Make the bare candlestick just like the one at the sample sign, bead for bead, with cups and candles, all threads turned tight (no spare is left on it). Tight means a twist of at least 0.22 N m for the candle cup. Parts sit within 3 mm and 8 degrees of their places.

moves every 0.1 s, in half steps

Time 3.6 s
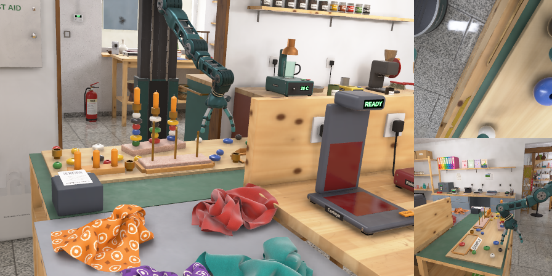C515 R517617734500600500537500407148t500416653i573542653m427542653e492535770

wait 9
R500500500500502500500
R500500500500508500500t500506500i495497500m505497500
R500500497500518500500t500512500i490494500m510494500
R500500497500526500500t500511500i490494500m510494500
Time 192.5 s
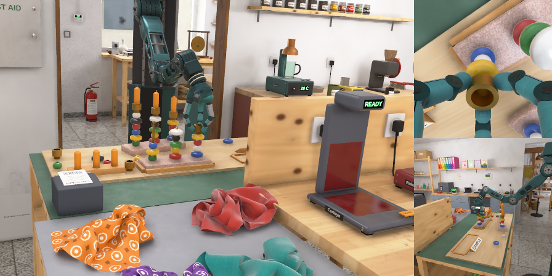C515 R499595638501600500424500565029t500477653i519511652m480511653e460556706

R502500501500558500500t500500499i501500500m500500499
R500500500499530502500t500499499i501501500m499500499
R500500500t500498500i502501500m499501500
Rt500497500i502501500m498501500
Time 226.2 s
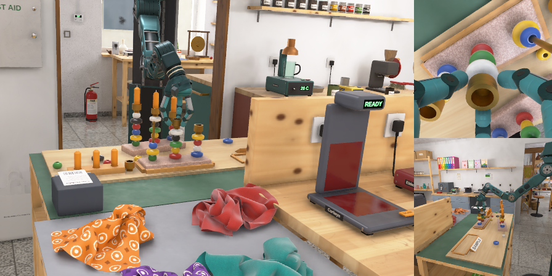C515 R480589629499600500413499549038t500473653i523513653m476514652e451553699

R500500497501386498500
R500500497501386498500
R501500498501386498500t500501500i499499500
R500498500500400500500t500505500i495497500m504498500
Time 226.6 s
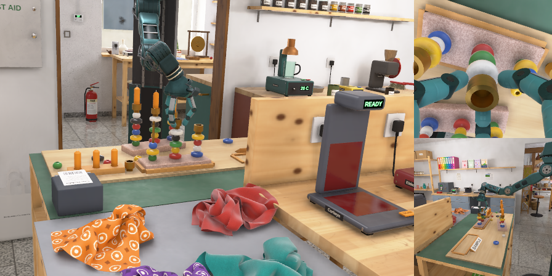C515 R480589628499600500405499469038t500473653i523513653m476514652e450539689

R500498500500422500500t500505500
R500500500501452498500t500505500i495497500m504498500
Rt500500499i495497500m504498500
R497500500500510500500t500503498i496498498m503498498
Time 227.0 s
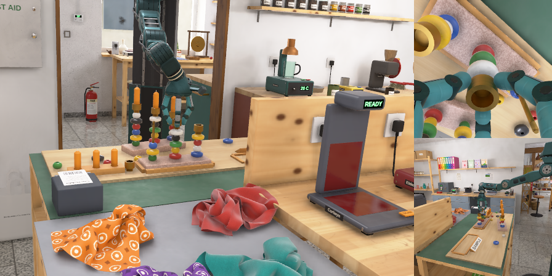C515 R480589628500600500417500444031t500476653i519511654m479512653e452525682

R497500500499538502500t500508497i491495495m508495496
R499500502500568500500t500512496i488493493m512493494
R499500502500594500500t500510497i490494495m510494496
R499500502500610500500t500510496i489493494m511493495
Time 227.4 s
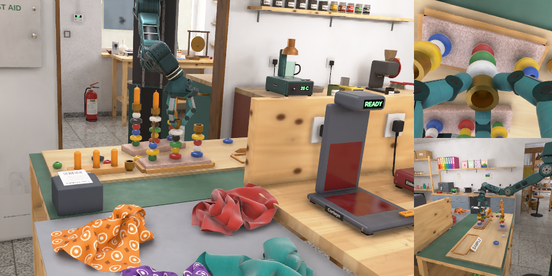C515 R480589628499600500400499494028t500477652i518511652m480512652e450540689

R499498502500614500500t500511495i487493493m512493494
R499498502500614500500m513492494
R500500503500614500500t500511496m512493495
R502498501497600500500t500505498i494496497m506496497
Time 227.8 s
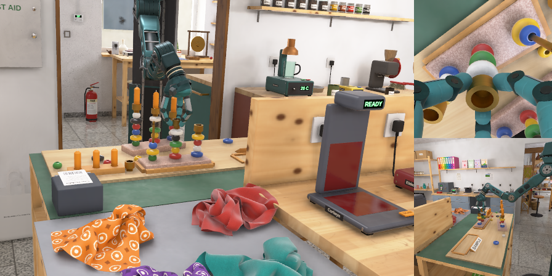C515 R480589628500600501427500569028t500477652i518511652m480512652e451553699

R502498501497578500500t500499500i500500501m499500500
R502498501499548502500t500499500i501500500
R503498500500520500500t500498500i501501500m499501500
R500500500500490500500t500498500i501501499m498501500
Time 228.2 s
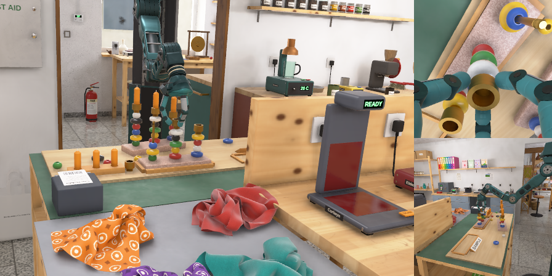C515 R480589628501600500450500586033t500475652i521512653m478513652e454555702

R500500500500464500500t500497500i501501499m498501500
R499502502502434501500t500498500i501501499
R499502502502406501500i502501500
R498500499500390500500i502501500
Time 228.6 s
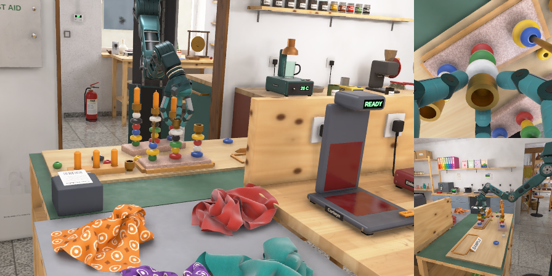C515 R480589629499600500413499549037t500473652i522513652m476514652e451553699

R500500497500386500500
R500500497501386498500
R501498498501386498500t500501500
R500498500501400498500t500505500i496498500m504498500
